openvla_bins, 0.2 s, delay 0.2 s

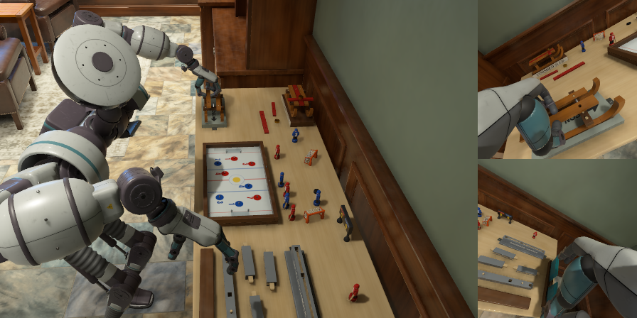R -87 236 942, -2 78 63, 99 12 -12, 119, tips 21 -14 152, 30 130 154, 6 130 155. L -154 -318 2037, -2 83 56, -99 4 -10, 7, tips 24 -38 133, 27 -75 135, 9 -56 79. Base. Camera 1127, 2 -78 -63

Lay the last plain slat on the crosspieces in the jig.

128 128 128 128 128 128 255 128 128 128 128 128 128 128 128 128 128 128 128 128 128 128 0 128 128 128 128 128 128 128 128 128 128 128 128
